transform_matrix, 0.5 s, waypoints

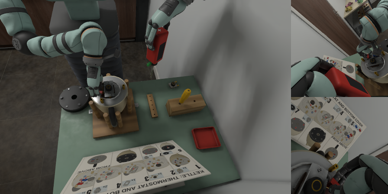R 422 44 208, 0 0 -100, 95 -32 -1, 7, tips 13 30 104, 17 50 105, 3 50 105. L 409 252 420, 0 0 -100, -58 82 0, 36, tips 11 -14 104, 17 -62 105, 3 -63 105. Base. Camera 740 130 693, -47 17 -87, 19 98 8
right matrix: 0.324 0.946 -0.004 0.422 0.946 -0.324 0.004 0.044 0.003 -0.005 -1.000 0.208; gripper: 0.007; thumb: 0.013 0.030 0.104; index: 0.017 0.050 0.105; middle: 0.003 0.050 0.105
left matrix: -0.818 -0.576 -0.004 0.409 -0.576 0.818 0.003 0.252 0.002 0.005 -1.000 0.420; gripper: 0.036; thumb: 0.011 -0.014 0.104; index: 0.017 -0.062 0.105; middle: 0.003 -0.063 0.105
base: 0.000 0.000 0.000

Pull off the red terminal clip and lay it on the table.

right matrix: 0.430 0.903 0.002 0.423 0.903 -0.430 0.005 0.044 0.006 -0.001 -1.000 0.212; gripper: 0.000; thumb: 0.015 0.047 0.098; index: 0.017 0.039 0.101; middle: 0.003 0.045 0.103
left matrix: -0.818 -0.576 -0.004 0.409 -0.576 0.818 0.003 0.251 0.002 0.005 -1.000 0.421; gripper: 0.021; thumb: 0.015 -0.048 0.093; index: 0.017 -0.041 0.099; middle: 0.004 -0.050 0.101
